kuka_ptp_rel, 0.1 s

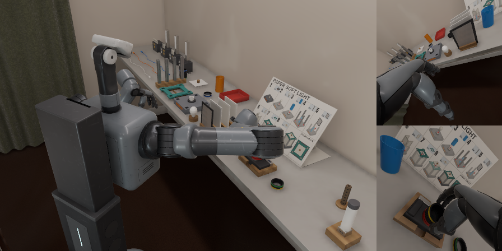R joints 65 93 -86 124 44 -61 94, 557 -350 80, -1 -2 -100, 88 -48 0, 57, tips 17 9 123, 27 82 125, 6 82 124, -13 41 66. L joints 14 21 -11 143 14 -115 29, 457 207 170, 0 0 -100, -100 0 0, 96, tips 17 13 122, 29 -106 123, 6 -107 125, -18 -107 121. Torso joints 593. Base. Camera -591 -727 902, 72 47 -51, 55 -84 0

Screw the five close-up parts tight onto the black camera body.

R: PTP_REL {A1 0.21, A2 1.69, A3 -0.24, A4 -1.15, A5 5.56, A6 8.41, A7 -14.32}
R: GRIP(56.1)
